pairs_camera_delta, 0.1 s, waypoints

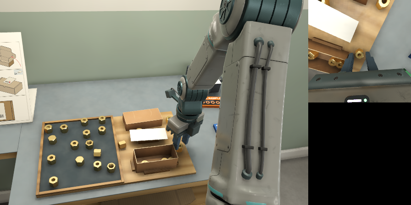R 85 129 888, -9 75 65, 77 -36 53, 31. Base. Camera 1509, 9 -76 -65

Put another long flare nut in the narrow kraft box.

position x=-1 y=+4 z=+4 rotation rx=-0.3 ry=+0.5 rz=+0.4 | base forward=+0 left=+0 turn_left=+0.0
